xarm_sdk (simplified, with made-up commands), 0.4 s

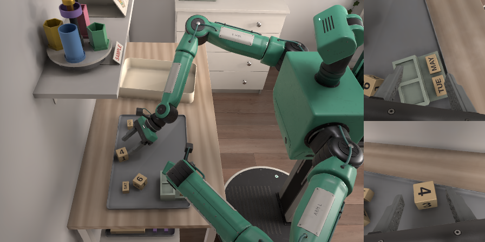R 739 1 73, 75 31 -58, 39 -92 0, 66. L 538 167 114, -1 -54 -84, -88 40 -24, 66. Base. Camera 583 751 1060, -5 -66 -75, -100 4 4
right.set_servo_cartesian([738.6, 1.3, 72.9, 179.6, -54.4, 23.1])
right.set_gripper_position(507)
left.set_servo_cartesian([538.4, 166.7, 114.3, -163.9, -28.4, -122.1])
left.set_gripper_position(507)
base.move(0.0, 0.0, 0.0)

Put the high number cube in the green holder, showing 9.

right.set_servo_cartesian([738.6, 1.4, 73.1, 179.6, -54.4, 23.1])
left.set_servo_cartesian([561.2, 164.7, 107.9, -159.5, -18.1, -137.4])
base.move(-0.1, 0.2, 0.0)
